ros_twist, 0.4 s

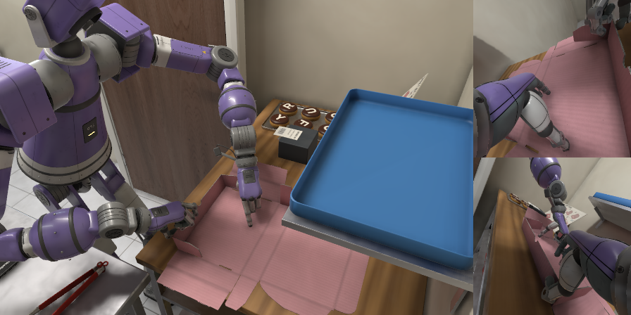R 373 -43 43, 23 34 -91, 52 75 41, 29, tips 16 16 107, 16 78 107, 6 44 74, -10 41 66. L 486 115 12, 1 -1 -100, -60 80 -1, 70, tips 15 12 123, 15 -102 124, 6 -44 75, -10 -40 66. Base. Camera 847 -561 818, -39 68 -62, 88 47 -4

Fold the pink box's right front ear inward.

right_twist: {linear: {x: 0.034, y: -0.048, z: 0.056}, angular: {x: -0.19, y: 0.13, z: 0.13}}
right_gripper: {position: 0.029}
right_thumb: {thumb_x: 0.000, thumb_y: 0.000, thumb_z: 0.000}
right_index: {index_x: 0.000, index_y: 0.000, index_z: 0.000}
right_middle: {middle_x: 0.000, middle_y: 0.000, middle_z: 0.000}
right_ring: {ring_x: 0.000, ring_y: 0.000, ring_z: 0.000}
left_twist: {linear: {x: 0.000, y: 0.000, z: 0.000}, angular: {x: 0.00, y: 0.00, z: 0.00}}
left_gripper: {position: 0.056}
left_thumb: {thumb_x: 0.000, thumb_y: 0.000, thumb_z: 0.000}
left_index: {index_x: 0.000, index_y: 0.000, index_z: 0.000}
left_middle: {middle_x: 0.000, middle_y: 0.000, middle_z: 0.000}
left_ring: {ring_x: 0.000, ring_y: 0.000, ring_z: 0.000}
cmd_vel: {linear: {x: 0.000, y: 0.000}, angular: {z: 0.000}}
